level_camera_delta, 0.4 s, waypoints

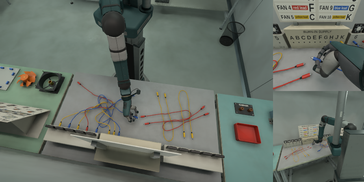R -17 889 247, 56 76 -33, -51 1 -86, 1, tips 18 35 106, 20 56 108, 7 45 63. Base. Camera 943, -1 90 44, 100 1 0

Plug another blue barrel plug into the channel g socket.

R531510426505506489499t501514492i501487491m500500500 B500500500
